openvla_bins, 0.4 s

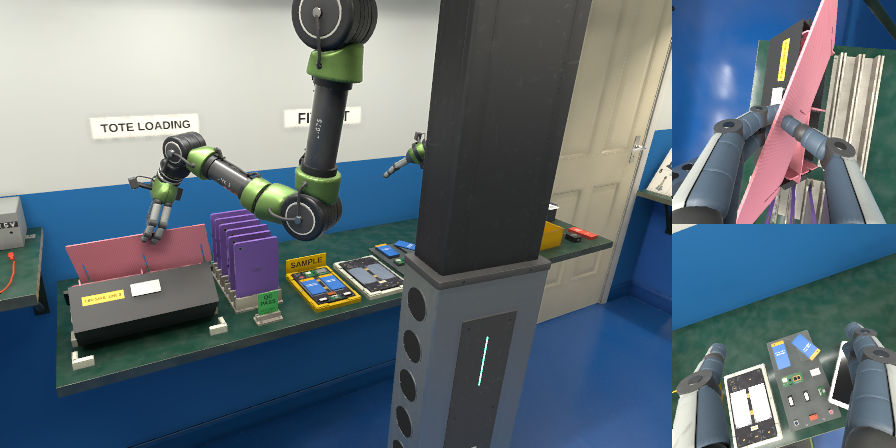R 237 -162 1571, -23 47 85, 96 -1 27, 126, tips 0 -75 146, 12 74 147, -12 74 147. L -451 29 1151, -31 95 2, -52 -18 83, 0, tips 0 5 143, 12 -8 147, -12 -9 147. Base. Camera 1542, 3 -93 -37

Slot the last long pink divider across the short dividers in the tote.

128 128 128 128 128 128 255 128 128 128 128 128 128 128 128 128 123 122 136 128 128 128 0 128 128 128 128 128 128 128 128 128 128 128 128
